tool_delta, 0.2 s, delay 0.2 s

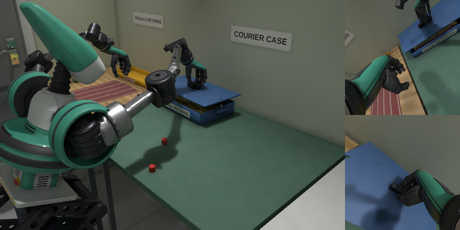R 89 483 1372, 0 100 0, 78 1 63, 13, tips 15 31 124, 21 60 125, 4 59 126, -12 58 122, -28 57 109. L -241 420 1367, 1 100 0, -75 0 -66, 34, tips 15 -23 124, 21 -71 126, 4 -71 126, -12 -72 122, -27 -73 110. Base. Camera 601, -1 42 91, 100 2 0

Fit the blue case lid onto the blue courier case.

R501498504499500499487t498514495i499492497m500496498r500498499l500500501 L500501500500500500501t501499500l500500500 B500500500
